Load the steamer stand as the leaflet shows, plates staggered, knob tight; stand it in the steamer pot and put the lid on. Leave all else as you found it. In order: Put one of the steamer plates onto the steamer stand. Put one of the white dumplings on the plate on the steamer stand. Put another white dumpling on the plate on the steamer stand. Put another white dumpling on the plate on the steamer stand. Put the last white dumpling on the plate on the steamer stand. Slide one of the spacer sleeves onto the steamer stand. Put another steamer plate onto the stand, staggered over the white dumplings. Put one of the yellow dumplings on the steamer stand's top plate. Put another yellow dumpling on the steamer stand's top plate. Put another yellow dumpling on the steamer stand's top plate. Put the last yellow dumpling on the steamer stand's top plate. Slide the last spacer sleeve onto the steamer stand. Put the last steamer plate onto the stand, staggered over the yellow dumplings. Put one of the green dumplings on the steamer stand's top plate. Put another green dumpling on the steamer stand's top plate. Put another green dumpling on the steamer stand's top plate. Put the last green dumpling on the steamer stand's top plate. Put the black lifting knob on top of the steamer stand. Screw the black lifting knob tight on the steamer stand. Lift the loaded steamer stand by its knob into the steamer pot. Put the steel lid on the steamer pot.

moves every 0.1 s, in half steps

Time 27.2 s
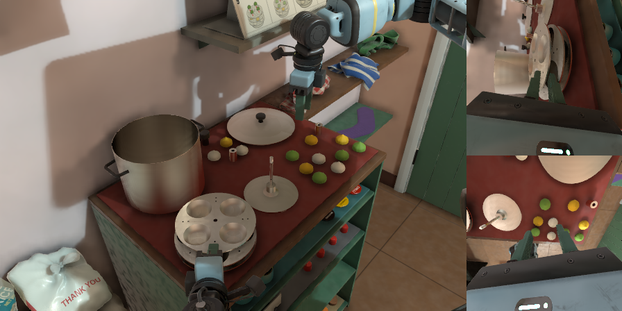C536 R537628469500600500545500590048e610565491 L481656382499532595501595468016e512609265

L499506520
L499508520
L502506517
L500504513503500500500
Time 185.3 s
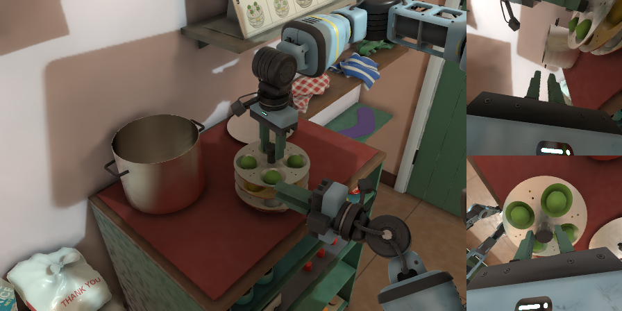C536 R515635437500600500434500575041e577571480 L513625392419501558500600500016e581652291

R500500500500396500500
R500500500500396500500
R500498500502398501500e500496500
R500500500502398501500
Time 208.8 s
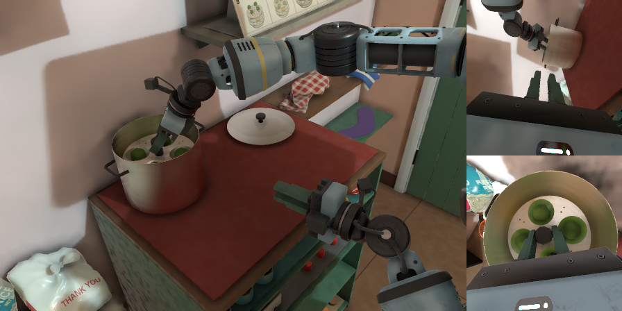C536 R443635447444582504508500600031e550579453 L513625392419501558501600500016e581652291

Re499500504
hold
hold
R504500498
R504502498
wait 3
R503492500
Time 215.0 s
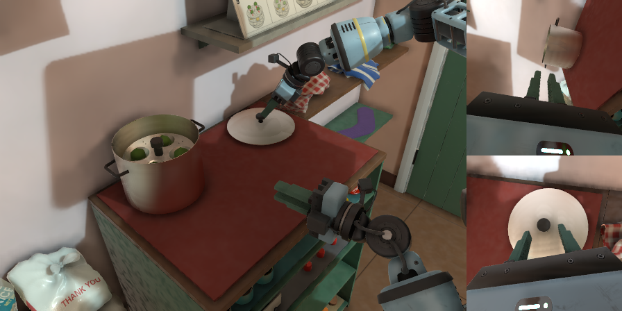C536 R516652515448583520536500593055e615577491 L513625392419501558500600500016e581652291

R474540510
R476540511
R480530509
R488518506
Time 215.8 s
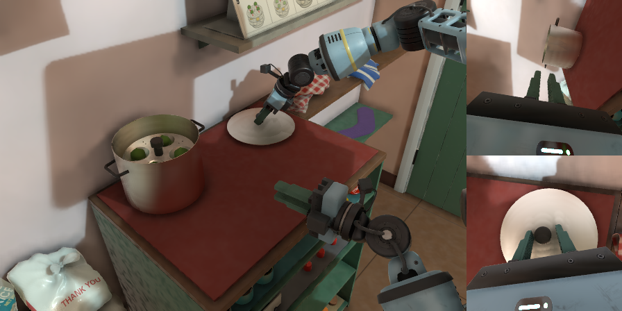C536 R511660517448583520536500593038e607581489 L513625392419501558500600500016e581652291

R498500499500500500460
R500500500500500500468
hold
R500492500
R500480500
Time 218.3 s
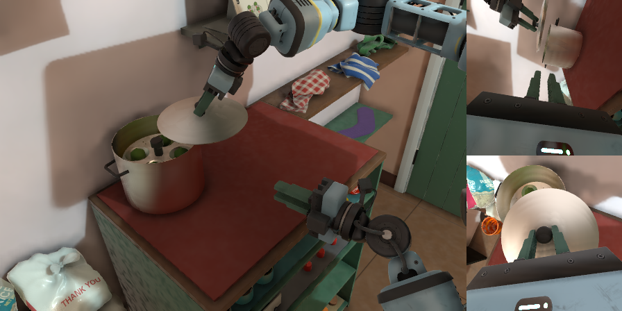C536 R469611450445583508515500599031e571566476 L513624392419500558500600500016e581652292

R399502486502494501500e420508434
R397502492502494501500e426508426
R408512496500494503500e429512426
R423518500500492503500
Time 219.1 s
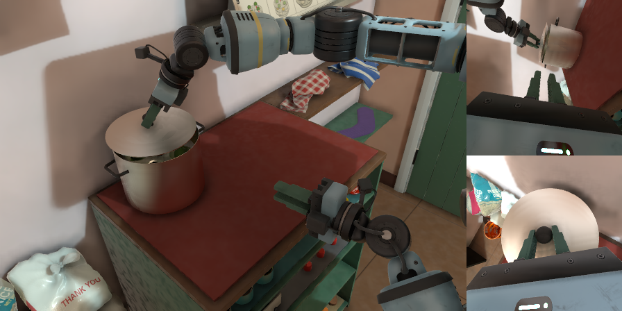C536 R441617448444582504507500600031e549571452 L513625392419501558501600500016e581652291

hold
R503500500
R504504498
R507506495499502502500
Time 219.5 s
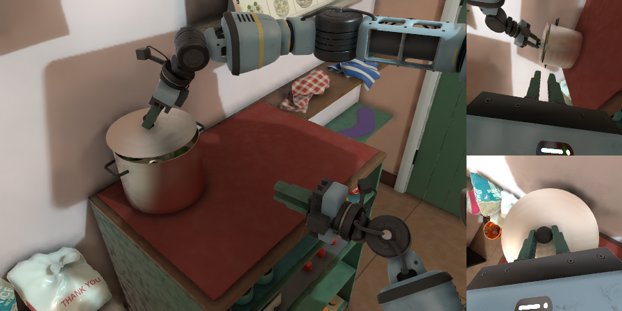C536 R442618448443582504507500600031e549571453 L513625392419501558500600500016e581652291

R505508497499502504500
R503508500499500504500
R502508501
R500506500
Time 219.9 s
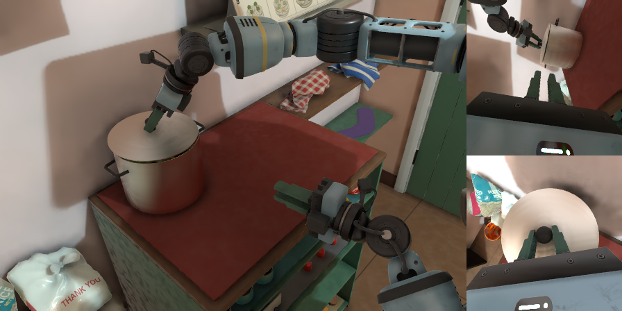C536 R442620448442581504507501600031e551573455 L513625392419501558500600500016e581652291

hold
R503500500
R506500499
R508498499
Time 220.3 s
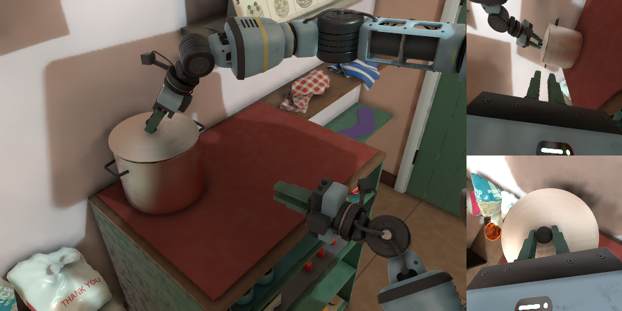C536 R443620447442581504507501600031e551573455 L513625392419501558500600500016e581652291

R508498499
R506498499
R502502501
R500506500500500497500
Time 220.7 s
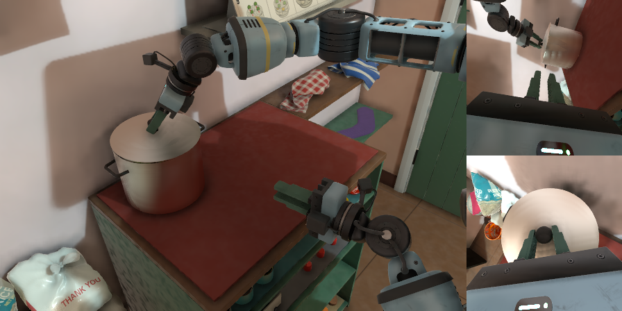C536 R444621447442581504507501600031e552573457 L513625392419501558500600500016e581652291

R500508500499500494500
R500508500501500496500
R499506502
R499504502
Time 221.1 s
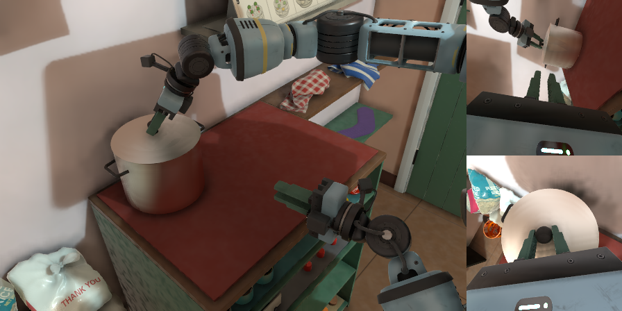C536 R443622447444583504507501600031e551573455 L513624392419500558500600500016e581652291

hold
hold
hold
R500500500
hold
hold
hold
R500498500
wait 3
R500500500500500500523
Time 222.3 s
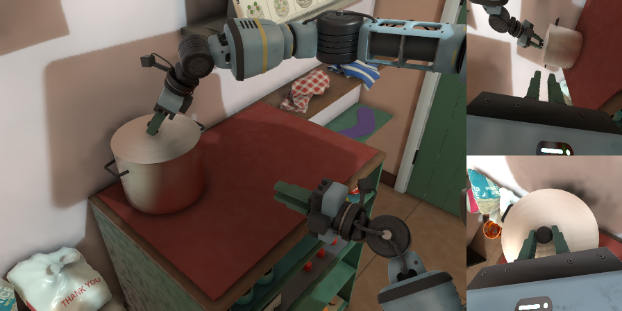C536 R443622447444583504507500600031e551573455 L513625392419501558500600500016e581652291

hold
hold
hold
R501500498
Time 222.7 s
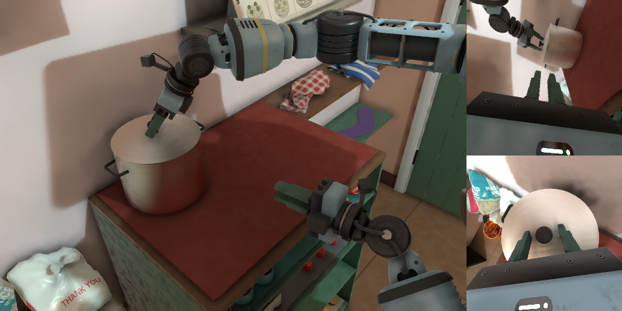C536 R443622447444582504507501600054e551573455 L513624392419501558500600500016e581652291

R506496499
R512488502
R523472500
R532462498
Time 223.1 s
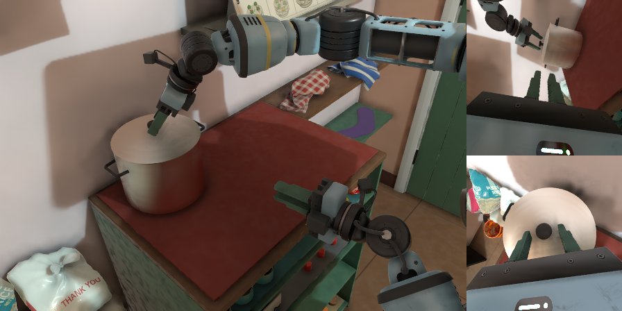C536 R446619447444583504507500600054e553572458 L513625392419501558500600500016e581652291

R545462498
R557472496500500497500
R562478496
R558482495e542484541
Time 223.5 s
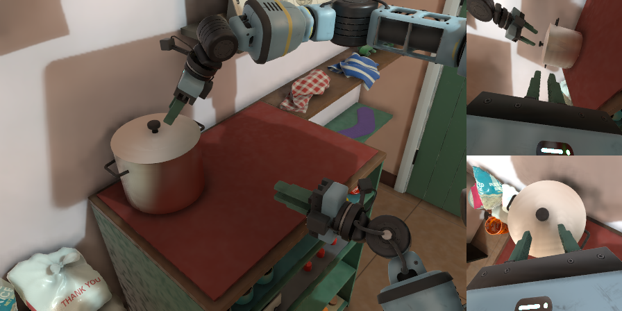C536 R457612446444583504507500600054e561569468 L513625392419501558500600500016e581652291

R544490496
R527494498
R511496499
hold
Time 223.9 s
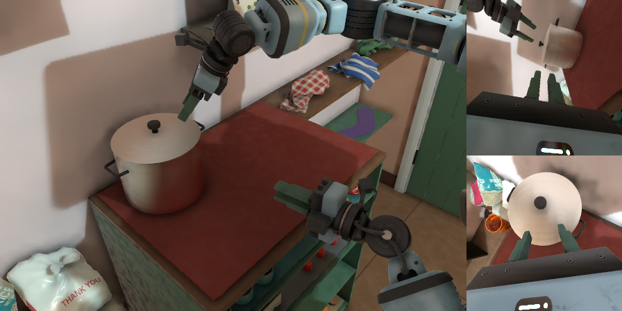C536 R464610446444583504507500600054e566567472 L513624392419500558500600500016e581652292

hold
hold
hold
hold
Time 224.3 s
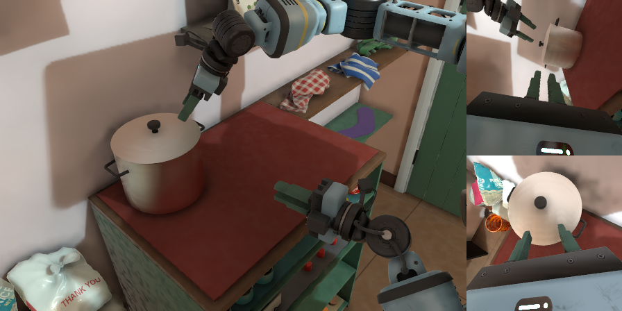C536 R464610446444583504507500600054e566567472 L513625392419501558500600500016e581652292

hold
hold
hold
hold
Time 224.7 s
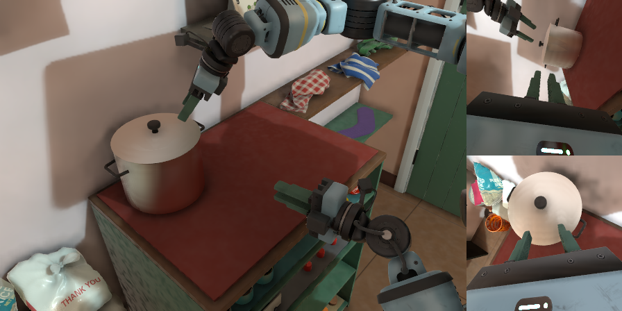C536 R464610446444583504507500600054e566567472 L513625392419501558500600500016e581652292

done
